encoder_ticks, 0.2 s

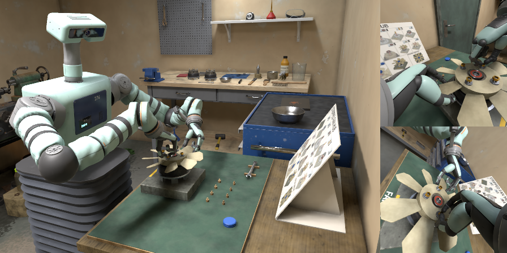R joints 71 51 -55 121 90 -80 49, 432 -36 139, 0 -1 -100, 54 84 -1, 0, tips 15 30 90, 15 48 92, 6 37 55. L joints 38 42 -23 115 92 -78 63, 463 75 120, -26 -59 -76, -92 40 0, 20, tips 13 -16 105, 13 -62 106, 5 -36 61. Torso joints 245. Base. Camera 885 -912 583, -37 87 -32, 93 37 -4
2856,2624,1428,3426,3076,1135,2605,0,15,30,90,15,48,92,6,37,55,2485,2524,1789,3351,3095,1160,2760,20,13,-16,105,13,-62,106,5,-36,61,245,0,0,2048

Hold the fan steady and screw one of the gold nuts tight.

2912,2610,1359,3486,2974,995,3029,0,15,35,87,17,42,88,6,37,53,2485,2525,1790,3351,3096,1159,2761,19,13,-16,105,13,-59,106,5,-36,61,245,0,0,2048
